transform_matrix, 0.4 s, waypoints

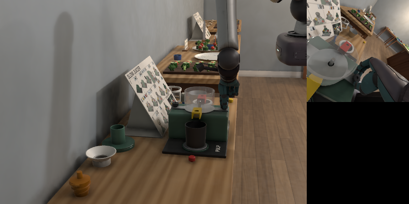R 343 51 144, 0 0 -100, 1 -100 0, 18, tips 10 31 124, 24 63 125, 5 64 125, -9 40 61, -21 40 54. Base. Camera 275 1449 603, 23 -92 -30, -97 -24 -3
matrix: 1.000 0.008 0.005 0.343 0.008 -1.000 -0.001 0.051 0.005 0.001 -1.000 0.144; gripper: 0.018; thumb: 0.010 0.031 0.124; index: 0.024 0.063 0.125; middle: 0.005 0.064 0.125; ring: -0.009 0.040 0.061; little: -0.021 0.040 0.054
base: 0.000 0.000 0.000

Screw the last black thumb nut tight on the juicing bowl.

matrix: 0.776 -0.631 -0.006 0.342 -0.631 -0.776 0.000 0.051 -0.004 0.004 -1.000 0.145; gripper: 0.000; thumb: 0.022 0.058 0.113; index: 0.022 0.052 0.121; middle: 0.005 0.050 0.120; ring: -0.010 0.041 0.057; little: -0.021 0.040 0.053
base: 0.000 0.000 -0.001
